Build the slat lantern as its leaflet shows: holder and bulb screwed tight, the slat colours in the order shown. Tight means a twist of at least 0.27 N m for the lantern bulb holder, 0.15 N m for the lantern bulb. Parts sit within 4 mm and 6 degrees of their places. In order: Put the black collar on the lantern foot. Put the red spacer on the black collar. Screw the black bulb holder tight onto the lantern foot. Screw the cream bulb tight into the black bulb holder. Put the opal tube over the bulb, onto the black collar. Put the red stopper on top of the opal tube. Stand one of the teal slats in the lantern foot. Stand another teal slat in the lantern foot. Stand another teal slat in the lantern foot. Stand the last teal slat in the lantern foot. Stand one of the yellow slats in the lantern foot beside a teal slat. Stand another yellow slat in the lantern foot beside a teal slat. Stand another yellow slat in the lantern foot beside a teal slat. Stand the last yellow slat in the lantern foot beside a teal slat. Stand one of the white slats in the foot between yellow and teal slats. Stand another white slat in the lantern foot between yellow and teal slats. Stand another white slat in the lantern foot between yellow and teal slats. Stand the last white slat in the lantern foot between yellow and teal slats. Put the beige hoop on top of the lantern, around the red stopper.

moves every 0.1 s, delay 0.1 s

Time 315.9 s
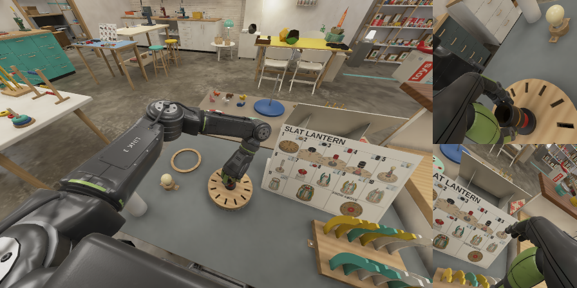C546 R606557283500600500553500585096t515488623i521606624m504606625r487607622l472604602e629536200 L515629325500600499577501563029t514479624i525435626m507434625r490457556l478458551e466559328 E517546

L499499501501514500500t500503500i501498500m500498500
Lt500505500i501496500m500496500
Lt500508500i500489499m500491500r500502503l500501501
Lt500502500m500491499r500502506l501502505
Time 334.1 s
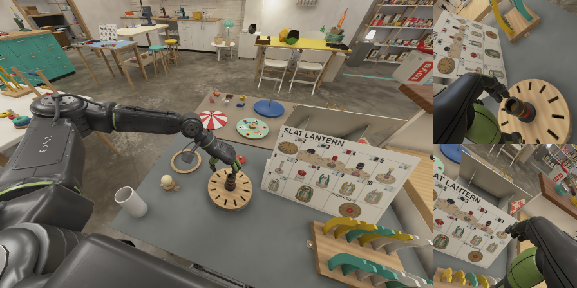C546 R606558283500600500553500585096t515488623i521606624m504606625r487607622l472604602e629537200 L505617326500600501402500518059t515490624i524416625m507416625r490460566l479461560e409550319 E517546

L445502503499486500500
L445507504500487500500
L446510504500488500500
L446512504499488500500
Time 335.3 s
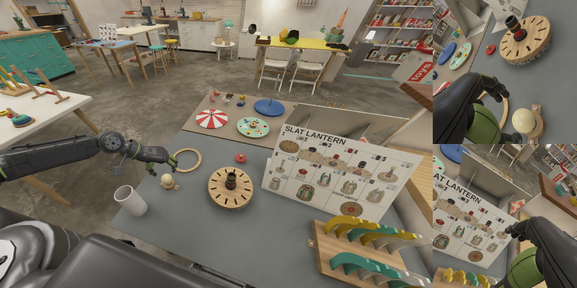C546 R606556283500600500553500585096t515488623i521606624m504606625r487607622l472604602e630536200 L447627332501600500405501468060t515491624i524416625m507416625r490460566l479461560e374556275 E517546

hold
hold
L501503498
L501507497
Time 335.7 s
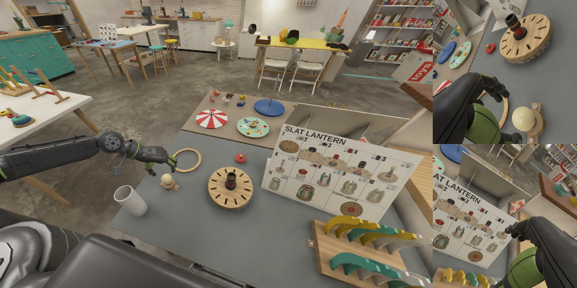C546 R606556283500600500553500585096t515488623i521606624m504606625r487607622l472604602e629536200 L447627332500600500405500468060t515491624i524416625m507416625r490460566l479461560e374556275 E517546

L501513496
L501517497
L501518499
L500518500
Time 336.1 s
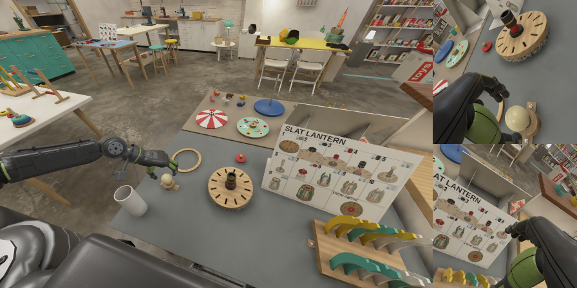C546 R606556283500600500553500585096t515488623i521606624m504606625r487607622l472604602e629536200 L447632331500600500405500468060t515491624i524416625m507416625r490460566l479461560e374556276 E517546

L500514500
L500509499t500495500i500505500m500505500
L500504499
L500500499500499500500t500495500i500505500m500505500
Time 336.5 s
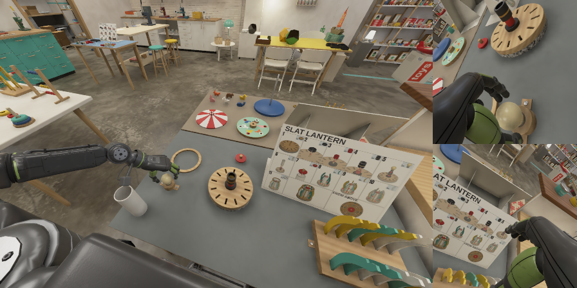C546 R606556283500600500553500585096t515488623i521606624m504606625r487607622l472604602e629536200 L447638331500600500405500468058t515490624i524417625m507416625r490460566l479461560e375557279 E517546

L500499500t500496500i500505500m500505500
Lt500496500i500505500m500505500
L500499500500501500500t500496500i500505500m500505500
Lt500496500i500505500m500505500
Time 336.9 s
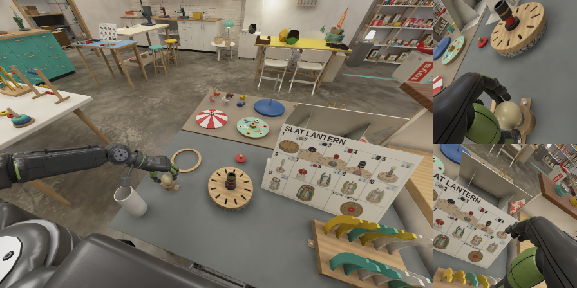C546 R606556283500600500553500585096t515488623i521606624m504606625r487607622l472604602e629536200 L447639331500600500406500467045t515484624i524424625m507423625r490460566l479461560e375557279 E517546

Lt500496500i500505500m500505500
Lt499500500i499500500m499500500
Lt500491498i499503499m500503499r500500499l500500499
Lt501482497i499507499m500507498r500500497l500500497
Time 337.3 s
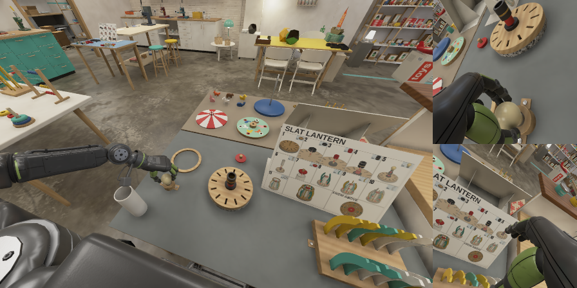C546 R606556283500600500553500585096t515488623i521606624m504606625r487607622l472604602e629536200 L447639331500600500405500468041t515483625i524428625m506427625r490460566l479461560e375557279 E517546

Lt502476495i499511498m500511497l501500497
Lt502478495r500500497
Lt502477494i499513497m499513496r500500497l501499497
hold
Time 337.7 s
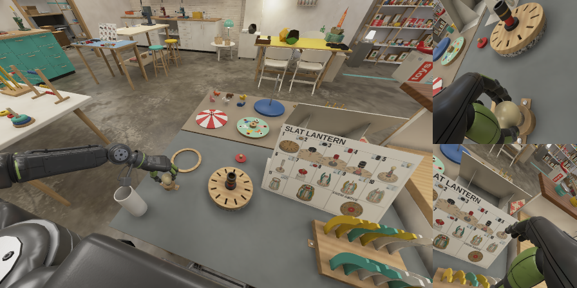C546 R606556283500600500553500585096t515488623i521606624m504606625r487607622l472604602e629536200 L447639331500600500405500468038t515480624i524428625m506427625r490460562l479461557e375557279 E517546

Lr500500497
L501499499r500499497l500500498
hold
Lr500499498l500500498
L500499500
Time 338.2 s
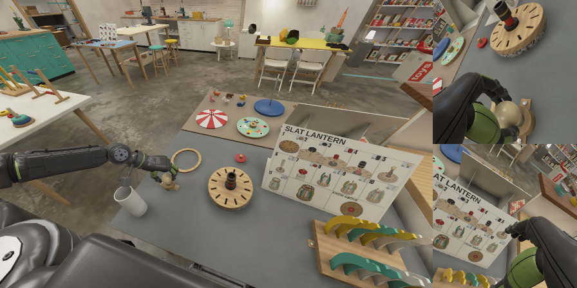C546 R606556283500600500553500585096t515488623i521606624m504606625r487607622l472604602e629536200 L448639331500600500405500468037t515480624i524428625m506427625r490459558l479460553e375557279 E517546

hold
L500496500r499499499l500499499
L500490499
L501481500500499500500
L503473500500498500500r500499499l500499499
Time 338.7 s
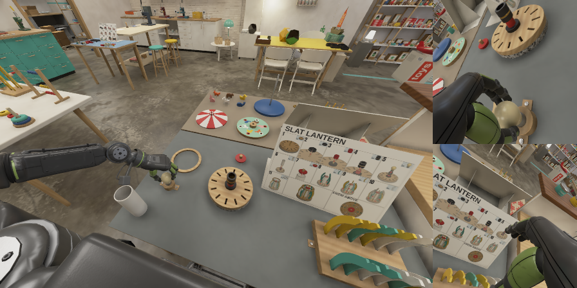C546 R606556283500600500553500585096t515488623i521606624m504606625r487607622l472604602e629536200 L448636331500600500405500468037t515480624i524428625m506427625r490458557l478459552e375556278 E517546

L512470504500493500500
L525472511500485500500
L534477513500479500500
L536482512500476500500e511496529
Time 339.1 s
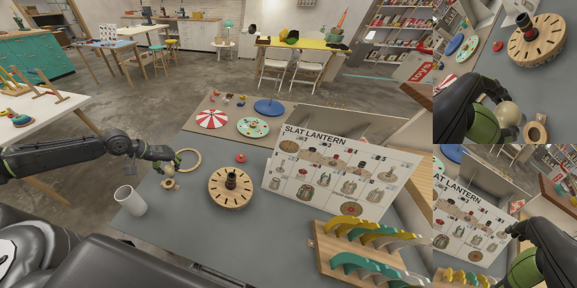C546 R606556283500600500553500585096t515488623i521606624m504606625r487607622l472604602e630536201 L455624334500600500412500453037t515480624i524428625m506427625r490458556l478458551e375556279 E517546

L536485510499476500500e516494534
L536484508500475499500e520494538
L538484505500472500500e527495543
L540482504500470500500e537494549
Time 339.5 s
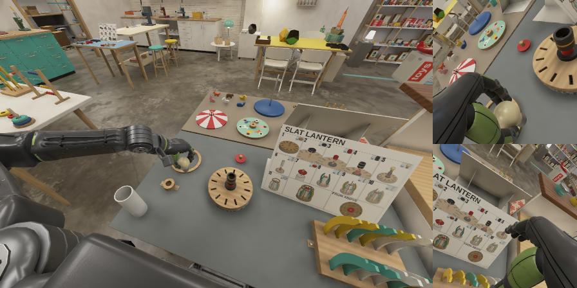C546 R606557283500600500553500585096t515488623i521606624m504606625r487607622l472604602e629536200 L470618338499600500435499424037t515480624i524428625m506427625r490458556l478458551e382554292 E517546

L544480500500466500500e552491556
L549478496500462500500e571488560
L552480490500458500500e589488557
L551483485500456500500e598491545
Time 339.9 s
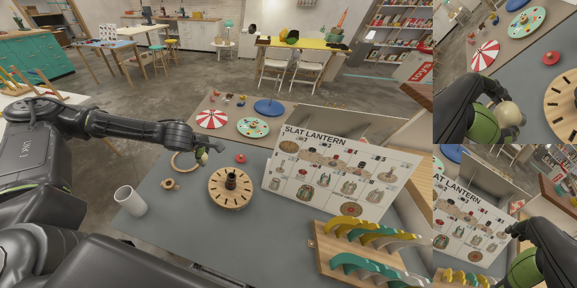C546 R606557283501600500553500585096t515488623i521606624m504606625r487607622l472604602e629536200 L490610338500600500482500402037t515480624i524428625m506427625r490458556l478458551e404550316 E517546

L548487479500456500500e600488529
L545493474500456500500e598477513
L536498476500461500500t501478494m500513496r500499500e583475500
L523502482500471500500e557483494
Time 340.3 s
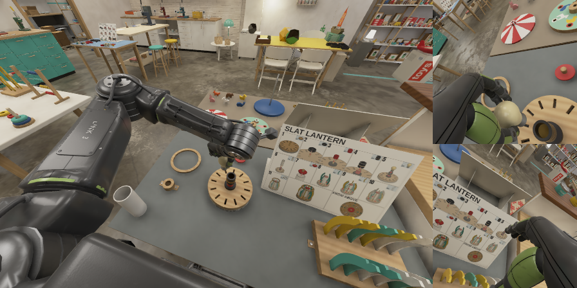C546 R606556283500600500553500585096t515488623i521606624m504606625r487607622l472604602e629536200 L510605329500600501545500411037t515480624i524428625m506427625r490458556l478458551e446543329 E517546

L511503490500483500500e530491495
L502502496
hold
hold
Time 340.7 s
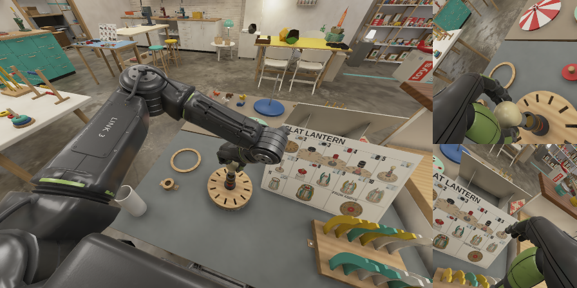C546 R605556283500600500553500585096t515488623i521606624m504606625r487607622l472604602e628535200 L515606325499600501563501422037t515480624i524429625m506427625r490457556l478458551e461538327 E517546

L500499499
L500500499
L500502500e502496499
L499504500e504494498
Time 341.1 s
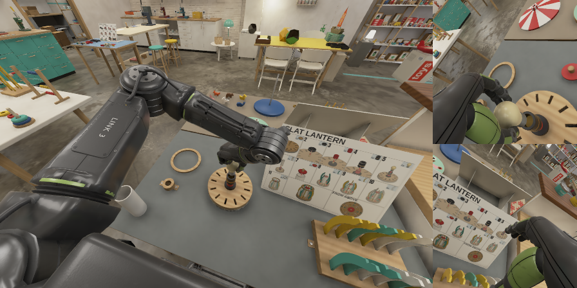C546 R606556283500600500553500585096t515488623i521606624m504606625r487607622l472604602e629535200 L515607325499600501563501422037t515480624i524429625m506427625r490457556l478458551e461538327 E517546

L499504500e504494498
L500504500e503497499
L500504501e504499499
L499504500
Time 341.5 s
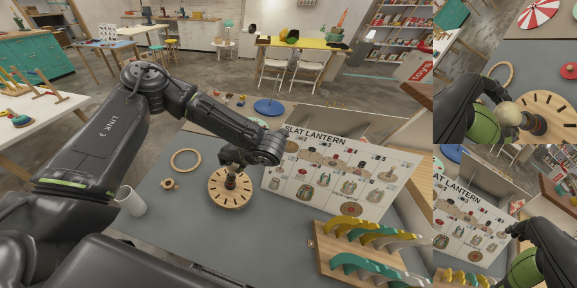C546 R606556283500600500553500585096t515488623i521606624m504606625r487607622l472604602e629535200 L516609326500600501562501422037t515480624i524429625m506427625r490457556l478458551e463536327 E517546

L499504500
L499504500
L499503500
L499502499
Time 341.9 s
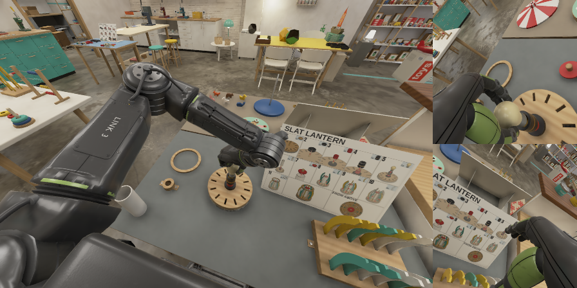C546 R606556283500600500553500585096t515488623i521606624m504606625r487607622l472604602e629535200 L516611326499600501562501422037t515480624i524429625m506427625r490457556l478458551e463537327 E517546

L499502499
hold
L499501500
L499503500
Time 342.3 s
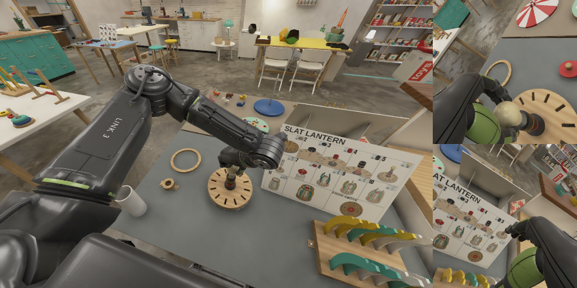C546 R606556283500600500553500585096t515488623i521606624m504606625r487607622l472604602e629535200 L516612326500600501562501422037t515480624i524429625m506427625r490457556l478458551e464538327 E517546

L499504499
L499504499
L499505499
L499503499
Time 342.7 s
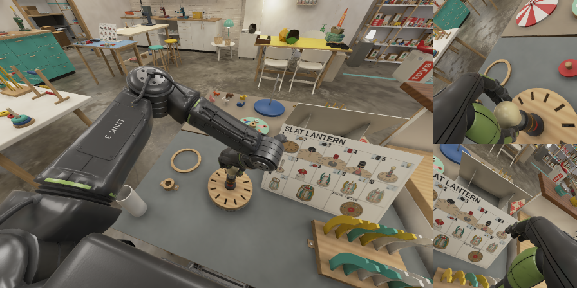C546 R606556283500600500553500585096t515488623i521606624m504606625r487607622l472604602e629535200 L516614326499600501562501422037t515480624i524429625m506428625r490457556l478458551e464539327 E517546

L499499499
hold
hold
hold
hold
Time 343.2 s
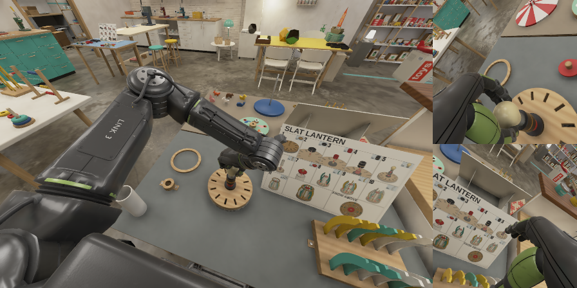C546 R606556283500600500553500585096t515488623i521606624m504606625r487607622l472604602e629535200 L516614326499600501562501422036t514480624i524429625m506428625r490457556l478458551e464539327 E517546

hold
L499499499500502500500
L499499499500512500500
L500500499500525500500
L499500500500536500500
L499500500499544500500
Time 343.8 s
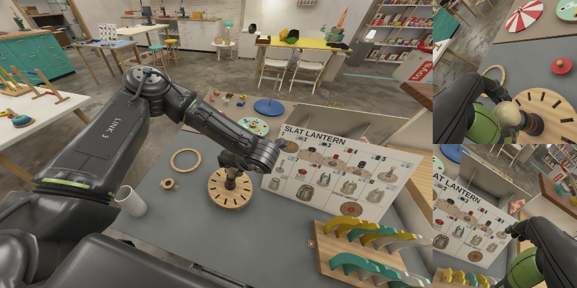C546 R606556283500600500553500585096t515488623i521606624m504606625r487607622l472604602e629536200 L516614326499600501540501409036t514480624i524429625m506428625r490457556l478458551e458537328 E517546

L499500500499547500500
L500500500500547500500
L500500500500547500500t503477495i498511498m501511497
L500500500500548500500
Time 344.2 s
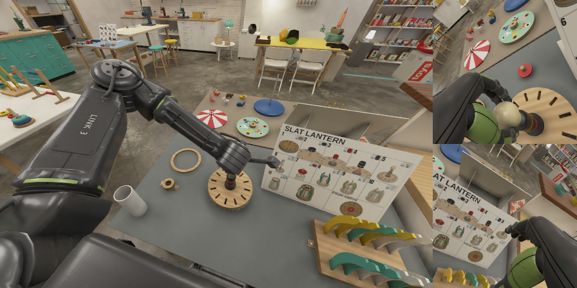C546 R606556283500600500553500585096t515488623i521606624m504606625r487607622l472604602e629536201 L516615326499600500481500402036t514481624i524430625m506428625r490457556l478458551e445536328 E517546

L500500499500548500500
L500500499500548500500
L500500499499547499500
L500499499497545498500
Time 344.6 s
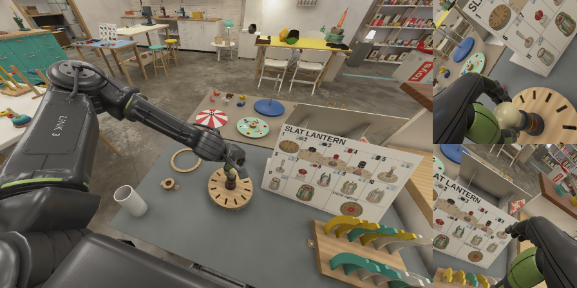C546 R606556283500600500553500585096t515488623i521606624m504606625r487607622l472604602e629536200 L517615326498600501416499446037t515482624i523431625m507429625r490457556l478458551e426534324 E517546

L503498503493532497500
L504498498484521498500
L503498493486529501500
L500500493495549500500t500474494i499508498m500507498
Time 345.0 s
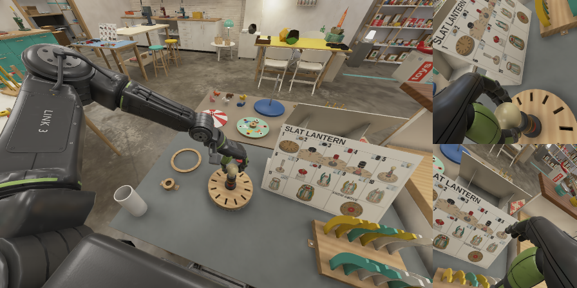C546 R606556283500600500553500585096t515488623i521606624m504606625r487607622l472604602e629536201 L517615326498599490401497484037t516483624i523432625m507431624r490457556l478458551e426530323 E517546

L499502497506567496500
L499503500512575491500t503473494
L500502500508567492500
L501501500502555497500
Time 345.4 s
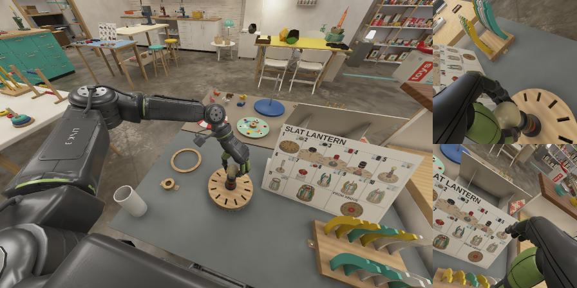C546 R606556283500600500553500585096t515488623i521606624m504606625r487607622l472604602e629536200 L516615325497600498424499565036t518481624i523431625m507430625r490457556l478458551e430550327 E517546

L502500500500550500500t497476494i498510497m499509497
L502500500500549501500
L502500499500548501500t495477494i498511497
L502500498500548501500
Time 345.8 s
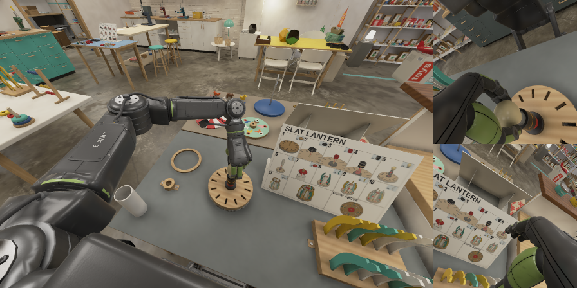C546 R606556283500600500553500585096t515488623i521606624m504606625r487607622l472604602e629536200 L516615326500600501491499600035t519479624i523429625m507429625r490457556l478458551e447556330 E517546

L502500498500549501500t494479495i499513497
L501500498501549501500
L501500498501548501500t495482496i499511498m500509497
L502499498500539501500t499493499i499504499m500504499
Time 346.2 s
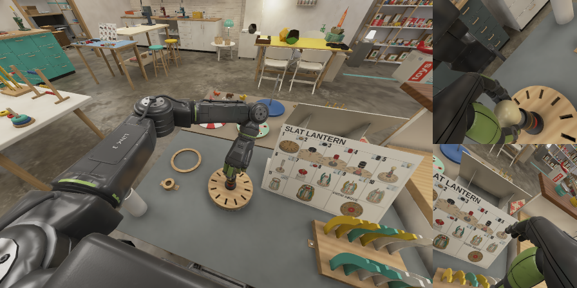C546 R606556283500600500553500585096t515488623i521606624m504606625r487607622l472604602e629536200 L516615326501600500559499581035t517479624i524429625m507428625r490457556l478458551e462556329 E517546

L502499498500527501500t502501500i499499500m499500500
L501499497501515501500t502503500i499497500m500498500
Lt500505500i500496500m500496500
Lt499507500i500495500m500494500r500502503l500501503
